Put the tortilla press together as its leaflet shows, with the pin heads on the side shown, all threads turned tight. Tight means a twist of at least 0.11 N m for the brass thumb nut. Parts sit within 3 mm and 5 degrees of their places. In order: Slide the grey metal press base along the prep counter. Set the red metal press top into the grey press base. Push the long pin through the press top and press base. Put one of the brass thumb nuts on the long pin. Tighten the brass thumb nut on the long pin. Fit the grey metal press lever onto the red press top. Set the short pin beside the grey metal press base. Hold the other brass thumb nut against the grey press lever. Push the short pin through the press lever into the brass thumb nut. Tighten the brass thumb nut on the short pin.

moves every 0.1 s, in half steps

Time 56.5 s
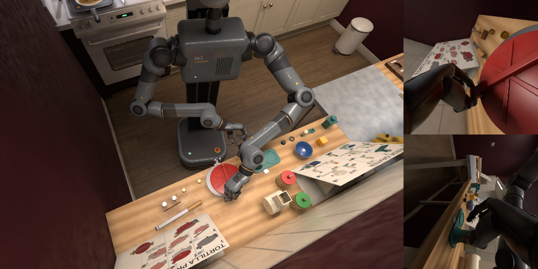C563 R563745364544564437588485546018t517522624i526570625m506544575r487540566e436726403 L549752299515586450586514550007t514470623i525439624m506455563r486457556e623695396

L496494501
L495494496
L492494493t509472489
L491494492
L490496493
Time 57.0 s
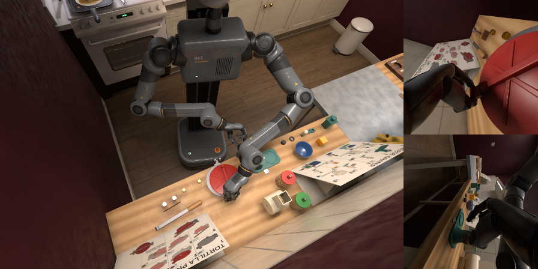C563 R563745364544564436588485546018t517522624i526570625m506544575r487540566e436726404 L547752298515586450586514550007t514471623i525439624m506455563r486457556e622695395

L489496498
L488496504
L488494507
L489496508
L492496506t510471488i498524489
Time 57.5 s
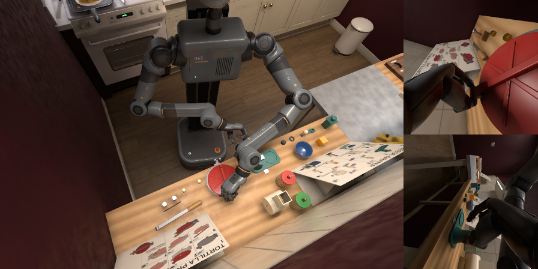C563 R563745364544564437588485546018t517522624i526570625m506544575r487540566e436726403 L545752297515586450586514550007t514471623i525439624m506455563r486457556e620695394

L494496505
hold
L496496505
hold
hold
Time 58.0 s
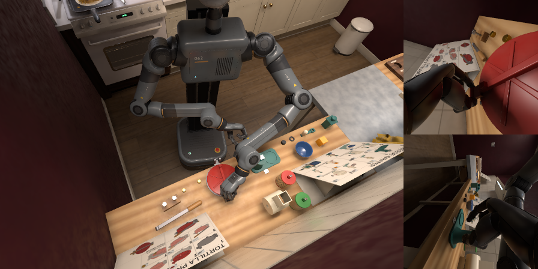C563 R563745364544564437588485546018t517522624i526570625m506544575r487540566e436726403 L544752298515586450586514550007t514471623i525439624m506455563r486457556e620696394

hold
L497494500
L495494496t511471488
L492494493
L492496493
L490496500
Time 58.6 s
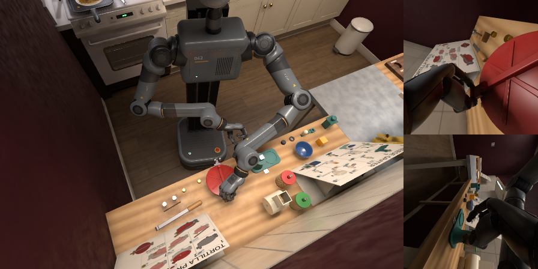C563 R563745364544564437588485546018t517522624i526570625m506544575r487540566e436726403 L543752297515586450586514549007t515471623i525439624m506455563r486457556e619696393

L489496506
L490494507
L495494506
L496496505
hold
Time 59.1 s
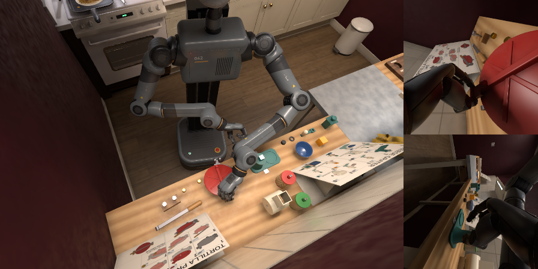C563 R563745364544564437588485546018t517522624i526570625m506544575r487540566e436726403 L541752297515585450586514550007t516470623i525439624m506455563r486457556e618697393

L495496504
hold
hold
hold
L501496502
L506496501
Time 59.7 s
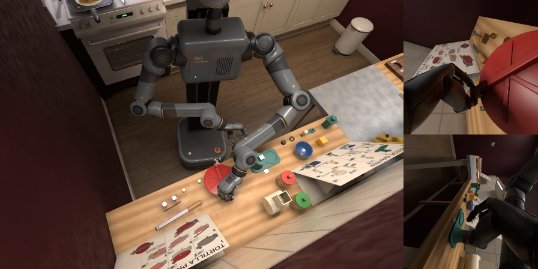C563 R563745364544564437588485546018t517522624i526570625m506544575r487540566e436726403 L541752297515586451586514550007t516470623i525439624m506455563r486457556e618697393

L509494498
L510494497
L510494500
L508496504
L506496505
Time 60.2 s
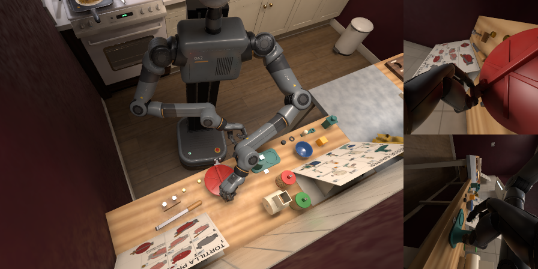C563 R562745364544564437588485546018t517522624i526570625m506544575r487540566e436726403 L544752298515586450586514550007t517471623i525439625m506455563r486457556e620696394

L503496508
hold
L499496506
hold
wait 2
L504494505
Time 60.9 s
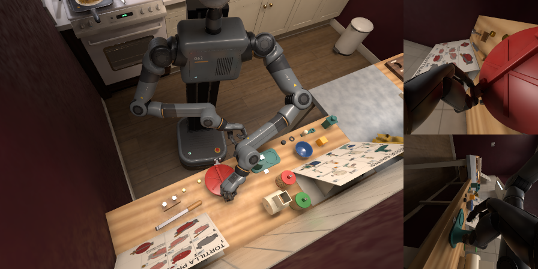C563 R563746364544564437588485546018t517522624i526570625m506544575r487540566e436726403 L544752298515586451585514550007t517470623i525438625m506455563r486457556e620696395

L509494506
L516494505
L520494503
L518494497
L514494489
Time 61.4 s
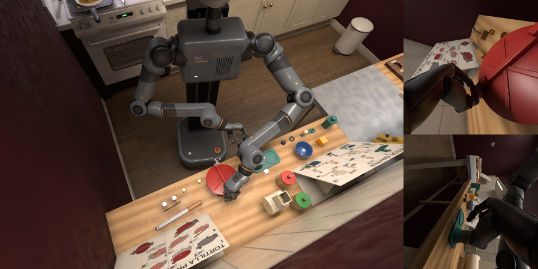C563 R562745364544563436588485546018t517522624i526570625m506544575r487540566e436726403 L548752299515586451586513550007t520470623i525438625m506455563r486457556e623695396

L509496488
L504496492t504471489
L500496503e500494497
L497494512e504496502
L496496515
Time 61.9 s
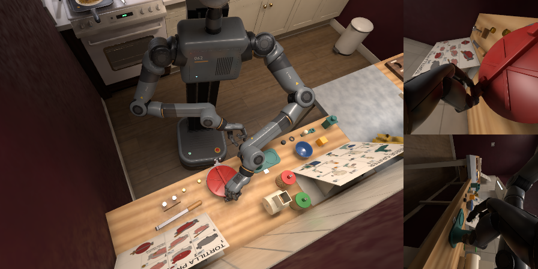C563 R562745364544564437588485546018t517522624i526570625m506544575r487540566e436726404 L549752298516585451585514550007t520470623i525438625m506455563r486457556e623694396

L495498514500500500500
Lt503471489
L496496508
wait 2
L498494504
hold
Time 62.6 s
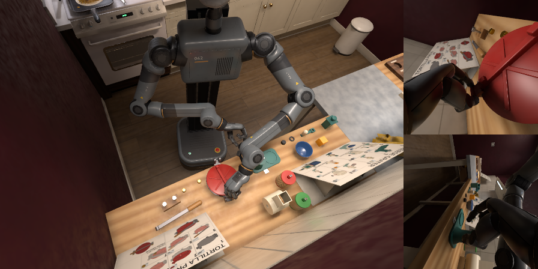C563 R563745364544564437588485546018t517522624i526570625m506544575r487540566e436726404 L549752299516585450585513551007t519470623i525438625m506455563r486457556e623695397

Lt502472489
L500494500500502500500
L502494496500506500500
L504494492500508500500
L506496491499508498500
